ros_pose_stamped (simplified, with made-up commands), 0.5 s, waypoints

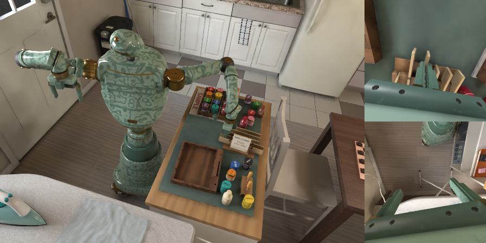R 331 -245 337, 0 0 -100, 0 100 0, 110. L 182 569 51, -1 1 -100, -97 26 1, 4. Base. Camera 1227 354 1149, -71 -3 -70, -11 99 6
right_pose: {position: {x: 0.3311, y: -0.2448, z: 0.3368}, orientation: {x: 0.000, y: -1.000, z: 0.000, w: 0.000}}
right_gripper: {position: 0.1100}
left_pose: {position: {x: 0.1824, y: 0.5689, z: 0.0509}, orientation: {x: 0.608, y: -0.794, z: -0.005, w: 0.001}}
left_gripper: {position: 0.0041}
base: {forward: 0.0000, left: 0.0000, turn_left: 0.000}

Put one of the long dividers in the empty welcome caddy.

right_pose: {position: {x: 0.3308, y: -0.2449, z: 0.3370}, orientation: {x: 0.000, y: -1.000, z: 0.000, w: 0.000}}
left_pose: {position: {x: 0.2052, y: 0.5478, z: 0.1906}, orientation: {x: 0.500, y: -0.866, z: -0.005, w: -0.003}}
left_gripper: {position: 0.0000}
base: {forward: -0.0001, left: -0.0001, turn_left: 0.000}
